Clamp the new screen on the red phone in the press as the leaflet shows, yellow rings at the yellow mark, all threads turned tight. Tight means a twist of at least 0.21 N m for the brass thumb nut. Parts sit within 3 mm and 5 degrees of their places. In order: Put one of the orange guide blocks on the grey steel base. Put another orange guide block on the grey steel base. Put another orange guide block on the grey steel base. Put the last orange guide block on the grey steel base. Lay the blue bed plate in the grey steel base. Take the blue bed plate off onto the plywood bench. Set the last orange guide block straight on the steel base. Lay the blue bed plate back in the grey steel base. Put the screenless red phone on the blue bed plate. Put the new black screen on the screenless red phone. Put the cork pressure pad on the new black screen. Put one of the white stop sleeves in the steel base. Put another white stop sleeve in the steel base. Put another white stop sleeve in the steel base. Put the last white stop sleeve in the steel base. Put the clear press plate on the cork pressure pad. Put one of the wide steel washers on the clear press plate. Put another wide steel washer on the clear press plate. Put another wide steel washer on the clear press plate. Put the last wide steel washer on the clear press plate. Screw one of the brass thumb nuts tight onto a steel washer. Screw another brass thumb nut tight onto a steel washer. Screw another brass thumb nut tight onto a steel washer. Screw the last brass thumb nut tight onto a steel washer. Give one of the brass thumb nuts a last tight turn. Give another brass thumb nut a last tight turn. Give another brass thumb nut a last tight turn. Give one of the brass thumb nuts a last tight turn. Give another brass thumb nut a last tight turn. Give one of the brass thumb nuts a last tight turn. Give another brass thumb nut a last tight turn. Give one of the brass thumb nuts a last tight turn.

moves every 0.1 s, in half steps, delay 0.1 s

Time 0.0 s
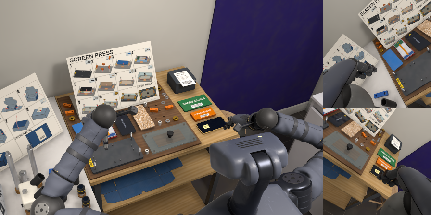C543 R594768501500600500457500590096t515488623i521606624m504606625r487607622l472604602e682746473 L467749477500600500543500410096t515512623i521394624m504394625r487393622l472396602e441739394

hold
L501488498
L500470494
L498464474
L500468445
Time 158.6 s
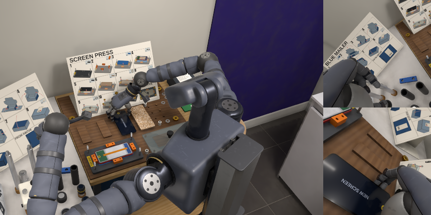C543 R475822574496600504410499456069t515503624i524587625m506587625r490540562l479540556e571744588 L431748462500600500555499416014t515473624i515433625m506457574r490460566l479461560e444735370

R500476500r500500497l500501498
R501464498500496500500
R498446492498480499500r500501497l500501498
R496430481497462501500e491488499
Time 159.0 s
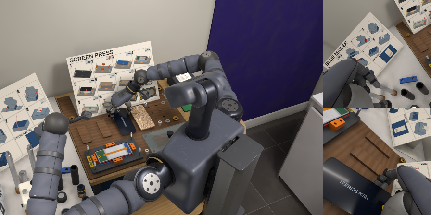C543 R475816574496600504412498453069t515503624i523587625m506587625r490540559l479541554e572742588 L431748462500600500555499416014t515473624i515433625m506457574r490460566l479461560e444735370

R492434451496448499500
R486446423497440498500r499501498l500501498
R484470405497438498500
R481486398497438498500e426506482
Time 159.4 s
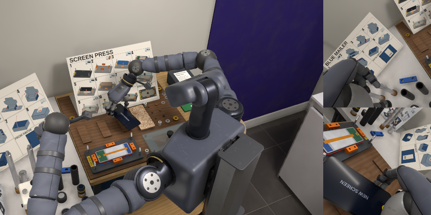C543 R473803562496600500437497422069t515503624i523587625m506587625r490541557l478541552e564741587 L431748462500600500555499416014t515473624i515433625m506457574r490460566l479461560e444734370

R482498394497438498500i500492500r500502499e417508476
R480500393497438498500e412512470
R482500394495440497500e410512462
R482502394498440496500
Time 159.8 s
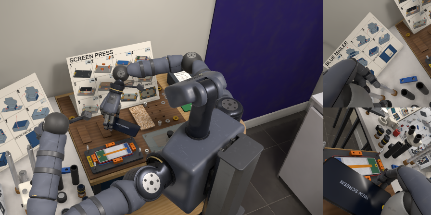C543 R469802539498600496478496402069t515503624i524587625m506587625r490543555l478542551e545743580 L431748462500600500555499416014t515473624i515433625m506457574r490460566l479461560e444734370

R482506394498438496500
R481516398498440496500
R485528415499448497500e416520432
R489540437499456497500e436520438
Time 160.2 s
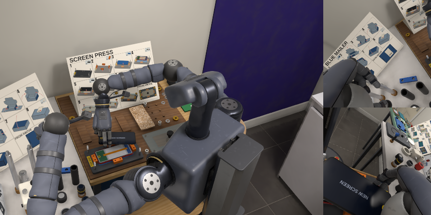C543 R466805517503600495523494403069t515503624i524587625m506587625r490543555l478542551e526748566 L431748462500600500555499416014t515473624i515433625m506457574r490460566l479461560e444735370

R493540467501466498500
R497532486500478500500
R502518497500490500500
hold
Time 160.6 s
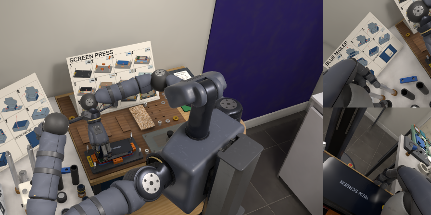C543 R464812510505600496544494410069t515503624i524587625m506587625r490543555l478542551e520751559 L431748462500600500555499416014t515473624i515433625m506457574r490460566l479461560e444734370

R500500500
R500500500500500500500
R500502500
R502508501497500501500
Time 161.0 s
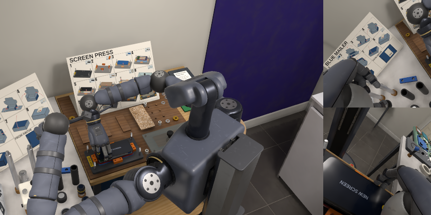C543 R464813510505600496544494411069t515503624i524587625m506587625r490543555l478542551e519752559 L431748462501600500555499416014t515473624i515433625m506457574r490460566l479461560e444734370

R502514501496502502500
R500514500
R500512500
R500510500
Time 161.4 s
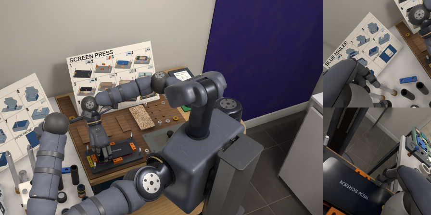C543 R465815510504600494544493410069t515503624i524587625m506587625r490543555l478542551e520754559 L431748462500600500555499416014t515473624i515433625m506457574r490460566l479461560e444734370

R502506501
R502504504
hold
R502504501503500499500
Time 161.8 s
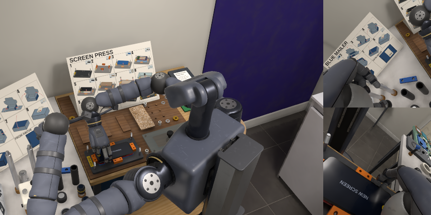C543 R465816511504600494544493410069t515502624i524587625m506587625r490543555l478542551e520754560 L431748462500600500555499416014t515473624i515433625m506457574r490460566l479461560e444734370

R502504501504500501500
R501504498504500501500
R501506498506500499500
hold
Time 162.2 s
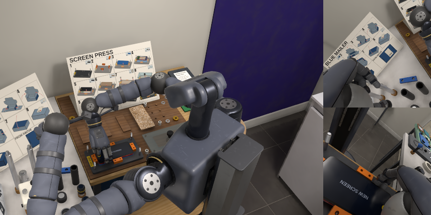C543 R465817510504600498543496410069t515503624i524587625m506587625r490543555l478542551e520754559 L431748462500600500555499416014t515473624i515433625m506457574r490460566l479461560e444734370

R500502500
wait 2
Rt500508500i500496500m500497500
Rt500499500i500499500m500499500
Rt500499500i500502500m500502500
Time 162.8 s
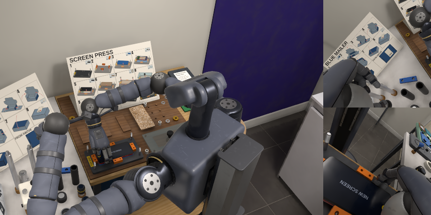C543 R465817510504600498544496410070t515502624i524587625m506587625r490543555l478542551e520754559 L431748462500600500555499416014t515473624i515433625m506457574r490460566l479461560e444734370

Rt500498500i500503500m500503500
Rt500497500i500504500m500504500
Rt500497500i500503500m500503500
Rt500499500i500504500m500504500r500498502l500499502
Rt500501500r500499504l500499503
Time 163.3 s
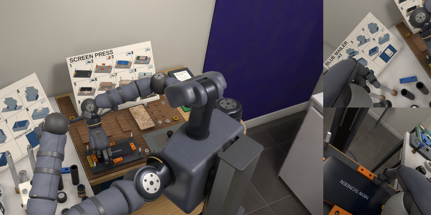C543 R465818511504600498544497410078t515498624i524591626m506591625r490543555l478542551e520754559 L431748462501600500555499416014t515473624i515433625m506457574r490460566l479461560e444734370

Rt500502500r500498507l501498506
Rl500499504
R500498500r500499503l500500503
Rr500500502l500500502
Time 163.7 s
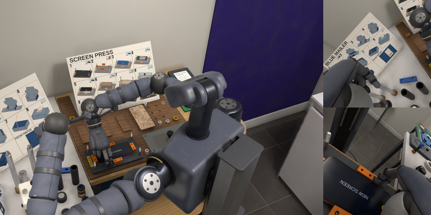C543 R465818510504600498544497410079t515499624i524593626m506593625r490541562l478540556e520754559 L431748462501600500555499416014t515473624i515433625m506457574r490460566l479461560e444734370

R502490501502502501500r500500502
R502476504502506501500
R509472523500516500500r500500502l501500501e528476531
R522478551499530502500e550478555
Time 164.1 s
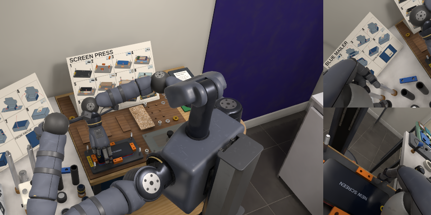C543 R465814511504600499541497409079t515499624i524593626m506593625r490541564l478540558e522751562 L431748462501600500555499416014t515473624i515433625m506457574r490460566l479461560e444734370

R534486576499544502500e578484574
R541492593499554502500r500499501l500499501e601490580
R544494599499558502500e610488573
R546498600501560503500e616490563
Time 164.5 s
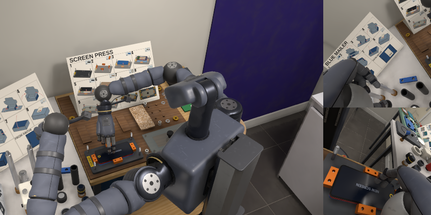C543 R472812528502600498507498400079t515499624i524593626m506593625r490540566l479539559e542748578 L431747463501600500555499416014t515473624i515433625m506457574r490460566l479461560e444734370

R544498599501560503500e617488552
R544496599501560503500e613486540
R544498599502558501500e606492528
R543498601502558501500e602488520
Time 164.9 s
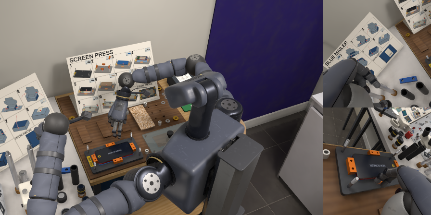C543 R482811550499600498463498407079t515499624i524593626m506593625r490540566l479539560e566745587 L431748462501600500555499416014t515473624i515433625m506457574r490460566l479461560e444734369

R544500599502560501500e596486511
R543498598502560501500e592488506
R539498593503556502500e579488500
R538500583502550501500e567492497
